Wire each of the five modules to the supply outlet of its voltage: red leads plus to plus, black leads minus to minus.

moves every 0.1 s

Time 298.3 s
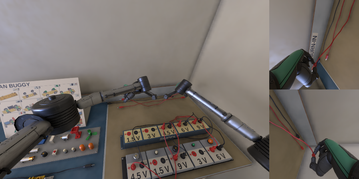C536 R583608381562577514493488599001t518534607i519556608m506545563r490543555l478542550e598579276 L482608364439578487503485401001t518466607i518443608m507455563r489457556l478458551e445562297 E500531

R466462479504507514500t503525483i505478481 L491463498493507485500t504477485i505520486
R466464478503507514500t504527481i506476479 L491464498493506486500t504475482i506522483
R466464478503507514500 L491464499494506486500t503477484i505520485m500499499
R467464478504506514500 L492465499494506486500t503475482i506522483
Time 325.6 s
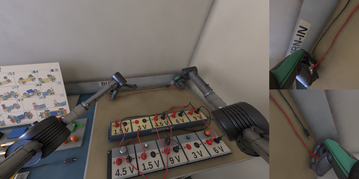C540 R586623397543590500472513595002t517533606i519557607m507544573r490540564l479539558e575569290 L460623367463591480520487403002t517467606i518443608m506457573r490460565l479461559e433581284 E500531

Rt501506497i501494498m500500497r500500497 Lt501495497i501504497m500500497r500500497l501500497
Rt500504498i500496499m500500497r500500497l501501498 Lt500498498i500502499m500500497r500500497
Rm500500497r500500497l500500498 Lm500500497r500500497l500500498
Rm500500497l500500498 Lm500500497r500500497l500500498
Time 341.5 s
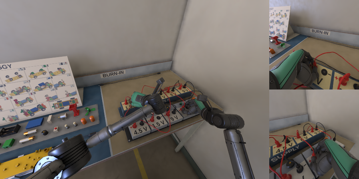C540 R567614338450578538556496583001t518535607i518557609m507545562r490543556l478542550e574613221 L509611353522580556591504459001t520464606i519443609m506455563r490457556l478458551e451594274 E500531

Rt504525482i506475480 L500499501
Rt503521486i505478484
Rt503523484i505477482
Rt504525481i506475480
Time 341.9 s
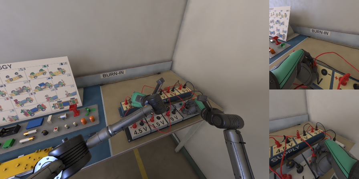C540 R567614338450578538556496583001t518535607i519557609m507545562r490543556l478542550e574613221 L509611353522580556591504459000t519464607i518442609m506455563r490457556l478458551e451594274 E500531

Rt504526480i506474478
L500500501t501480488i504520485m500500503r500501502l500501501
R500499500 L500501501t499495496i501504495m500501506r500501504l501501503
Lt498508500i499492499m500502508r500503507l501502507
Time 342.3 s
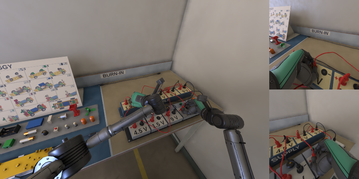C540 R567614338450578538556496583001t518535607i519557609m507545562r490543556l478542550e574613221 L510611353522580556591504459001t519465606i519442608m506456567r490458559l478460553e451594274 E500531

L500499501t498510501i499489499m500501508r500502507l501501505
Lt498511502i498489500
L500498500t499504500i499496500l500500502
L500499500r500500502
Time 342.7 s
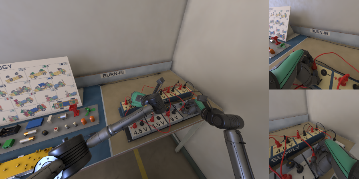C540 R567614338450578538556496583001t518535607i519557609m507545562r490543556l478542550e574613221 L510610354522580556591504459016t517475607i517431607m506457574r490460565l479461558e451594274 E500531

L500498500m500500501l500500502
Lt500499500
Li500501500
hold
hold
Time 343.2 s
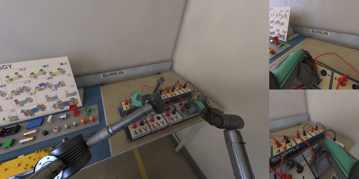C540 R567614338450578538556496583001t518535607i519557609m507545562r490543556l478542550e574613221 L510610354522580556591504459014t517474607i517432607m506457574r490460566l479461559e451594275 E500531

L499488500501500497500t500496500i500505501
L499478501502500495500
L498481501t501496500i501505500
L499493500500500498500i501506499
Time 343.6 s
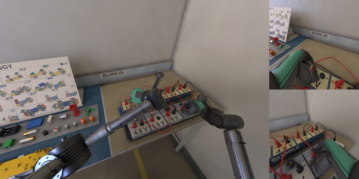C540 R567614338450578538556496583001t518535607i519557609m507545562r490543556l478542550e574613221 L509604354525578557591501459007t518470607i518438608m506457574r490460566l479461559e451593275 E500531

Lt500498500i501506500
Lt500498500i501505500
L500500500t500497500i501505500
Lt500497500i500505500
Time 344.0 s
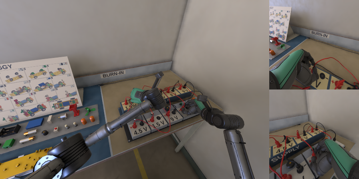C540 R567614338450578538556496583001t518535607i519557609m507545562r490543556l478542550e574613221 L509604354526578557591500459001t518466607i519445608m506457574r490460566l479461559e451594275 E500531

Lt500496500i500505500
hold
Lt500496499i501505498
Li500501499
L500501500t500496497i501506497m500500499r500500499
L500502500t501487492i503514491m500500497r500500497l500500498
L499503499t502485490i504516489l501500497
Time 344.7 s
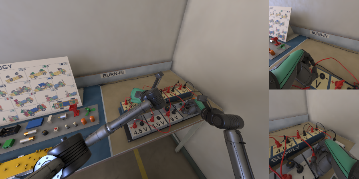C540 R567614338450578538556496583001t518535607i519557609m507545562r490543556l478542550e574613221 L509604354526578557591500459000t518464607i519448609m506457573r490460565l479460559e451594275 E500531

L500504499t502483489i504517488m500500497r500500497
L500505499t502480487i504519486m500500497r500500497l501499498
L500506499t503478485i505521483m500500497r500500497l500500498
L500508499t503476483i505522481m500500497r500500497l500500498
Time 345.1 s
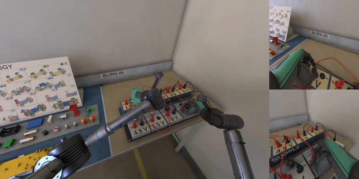C540 R567614338450578538556495583001t518535607i519557609m507545562r490543556l478542550e574613221 L509604354526577558591500459000t518464607i519448608m506457569r490460561l479460555e451594275 E500531

L500510499t503475482i505523480m500500497r500500497l500500498e497500500
L499511499m500500497r500499497l500499498
L499512499m500500497l500499498
L500513499
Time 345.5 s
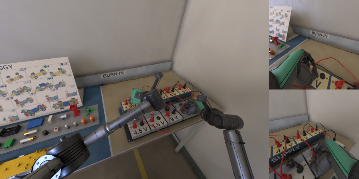C540 R567614339450578538556495583001t518535607i519557609m507545562r490543556l478542550e574613222 L509604354527577558591500459000t518463607i519447608m506457565r490460558l479459552e450594276 E500531

L500513500m500499498r500499499l500499498
hold
hold
L500508500t502478485i504521483
L500503500t501489494i502508493m500501504r500501502l501502502
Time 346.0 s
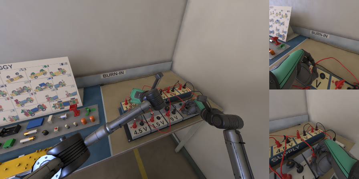C540 R567614339450578538556495583001t518535607i519557609m507545562r490543556l478542550e574613222 L509604354527577558591500459000t518463607i519447608m506456564r491459557l478458551e450593276 E500531

L500502500t499504499i499491499m500502508r500501506l500501505
L500501499t499510501i498485499m500501505l500502505
L499499498t499513503i498484501m500500503
L498497497t500508502i499492501m500500502r500500502l500500502
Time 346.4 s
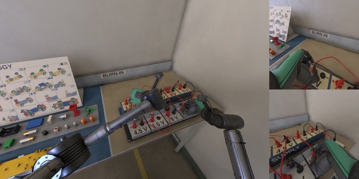C540 R567614338450578538556496583001t518535607i519557609m507545562r490543556l478542550e574613221 L509604353526578557591500459014t517474608i517432608m506457570r491460563l478461556e450593275 E500531

L497498496t500502499m500499504r500500502l500500502
L497498496i500501500m500499504
L499499497r499500502l500500502
hold
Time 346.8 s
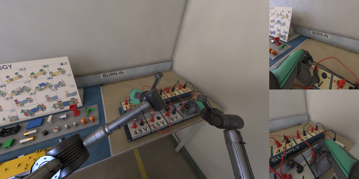C540 R567614338450578538556496583001t518535607i519557609m507545562r490543556l478542550e574613221 L509603352526578557591500459015t517474606i517432608m506456574r490460565l478461559e449594275 E500531

L500500499r500500501l501500501
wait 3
Rt502515491i503485491 Lt499506500i499494500
R500500500t500501500i500499500 L500501500t498511502i498489501
Rt500499500i500501500 Lt497515509i498485509
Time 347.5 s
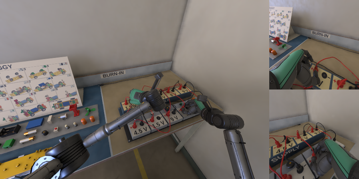C540 R567614338450578538556495583001t517535607i518557609m507545562r490543556l478542550e574613221 L509604352526578557591500459023t516480607i516426608m506456574r490460566l479461559e449594275 E500531

R500499499t500498500i500502500 L500499499t499514514i499484517
R502494498t500498500i500502500 L498493497t500517514i500484514
R505489496t500497500i500503500 L496488494t503518509i501488507
R509483495499499497500t500493500i499508499m500499504r500499504l501499503 L494484492499501502500t502516502i500486499
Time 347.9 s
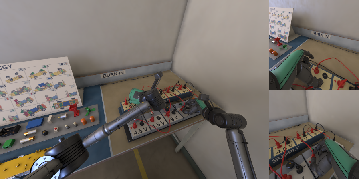C540 R568611338450578538556495583005t517532607i518560610m507545562r490543556l478542550e575613221 L508601351526578557591500459057t516502624i515404626m506456574r490460566l479461559e449594275 E500531

R510481495498497494500t500489500i499512498m500498507l500499503 L493483492497504505500t499509499
R511477499496496491500t499487501i498515498m500499509r500498507l501498506 L491481494494507508500t498505498
R512476503495495489500t497485507i498516505l500499503 L488481497492509511500
R511476509494494487500t497485513i498516515m499501504r500500503 L487482503491511512500e490484515
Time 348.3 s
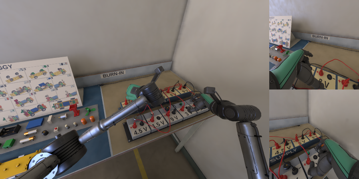C540 R572603337458585532551493586028t516517610i516578610m507543571r490540563l478539556e583610228 L504594348523584549587505451071t515511623i515394623m506456574r490460566l479461559e446591278 E500531

R509479513494494486500t499484515i499516516m499500503r500500502l500500502 L486486508490511513500t500501500e489482515
R508482517494494486500t502482509i500515509r500500502 L485490512490511513500
R508484520494494486500t501483503i500511503m500500501 L485492515490511513500
R507485522494494486500t500488499i500510498r500500501l501500502 L484493517491512513500
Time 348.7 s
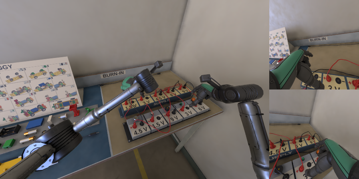C540 R576596343473594521542491591062t516494624i515599625m506543574r490541565l478539558e592604242 L498590351513593534576512436072t515513623i515394623m506456574r490460566l479461559e442584283 E500531

R507486524494494485500i500506499r500500501 L484492518491512513500
R507487524494494485500 L483493519491511513500
R507488524494494486500 L483493519490511513500
R507488524494494486500 L484492519490511513500
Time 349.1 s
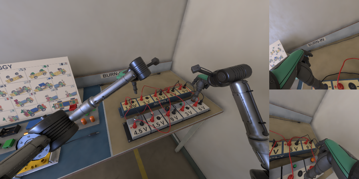C540 R580591352492599511532492595071t515488623i515605624m506543574r490541566l479539559e596595257 L491587358500598519562515423072t515512623i515394623m506456574r490460566l479461559e440577287 E500531

R507488524495494486500 L484492518491511513500
R507489523495494486500 L484493517491511513500
R506490522495493486500 L485494516491512513500
R505490520494493486500 L486493516491512513500
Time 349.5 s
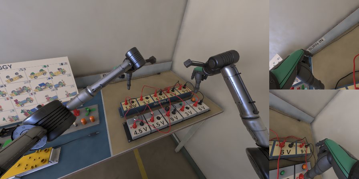C540 R583586362512599504521494598071t515488623i515605624m506543574r490541566l479539559e597586268 L484585365484598507546513412072t515512623i515394623m506456574r490460566l479461559e439570291 E500531

R505490518494494486500 L488494515491511513500
R504491515495494486500 L490495512491511512500
R503492513495494487500 L492496510491511512500
R502494510496495489500 L494496507492510511500
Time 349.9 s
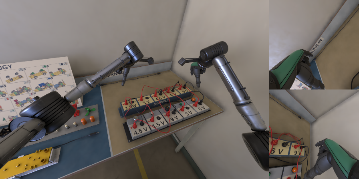C540 R586583368531595498512499599071t515488623i515605624m506543574r490541566l479539559e595578276 L479583370467595498529508405072t515512623i515394623m506456575r490460566l479461559e440563293 E500531

R501496507496496491500 L496497505494508509500
R501498503498497494500
L499499501499501502500
L499499500500500500500
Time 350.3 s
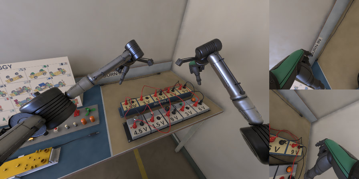C540 R586581370539592496508501600071t515488623i515605624m506543574r490541566l479539559e594576278 L477582371460591495521504402072t515512623i515394623m506456575r490460566l479461559e441561294 E500531

hold
R500500500
hold
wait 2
B501499501
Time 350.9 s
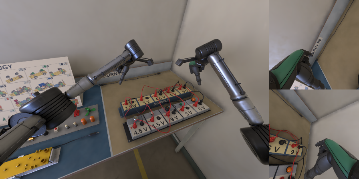C540 R586582370539592496508501600071t515488623i515605624m506543574r490541566l479539559e594576278 L477582371460591495521504402072t515512623i515394623m506456575r490460566l479461559e441561294 E500531

B505495508
B512487520
B520479533
B527471544
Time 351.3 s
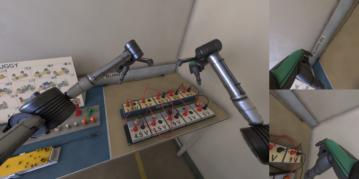C540 R586581370540592497508500600071t515488623i515605624m506543574r490541566l479539559e594576276 L477581371460591495521504402072t515512623i515394623m506456575r490460566l479461559e441561295 E500531

B532467552
B536464557
B537463559
B536464558
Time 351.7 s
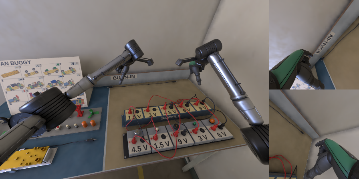C540 R586582370539592496508501600071t515488623i515605624m506543574r490541566l479539559e593576274 L477582371460591495521504402072t515512623i515394623m506456575r490460566l479461559e441561294 E500531

B532467553
B527472544
B520479534
B513487522
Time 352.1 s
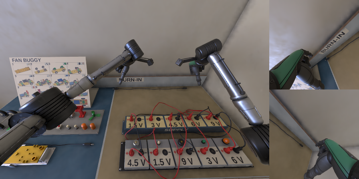C540 R586582370539592496508501600071t515488623i515605624m506543574r490541566l479539559e593576276 L477582371460591495521504402072t515512623i515394623m506456575r490460566l479461559e440560293 E500531

hold
hold
hold
hold
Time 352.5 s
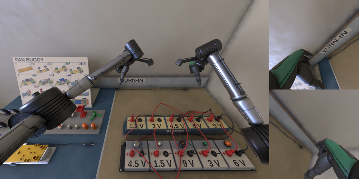C540 R586581370540592496508501600071t515488623i515605624m506543574r490541566l479539559e594576279 L477582371460591495521504402072t515512623i515394623m506456575r490460566l479461559e441561295 E500531

hold
hold
hold
hold
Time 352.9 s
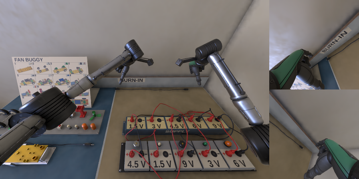C540 R586582370539592496508501600071t515488623i515605624m506543574r490541566l479539559e594576278 L477582371460591495521504402072t515512623i515394623m506456575r490460566l479461559e441561294 E500531

hold
hold
R502506503499499497500 L498506502498503503500
R503513506497497493500 L495512503495505506500
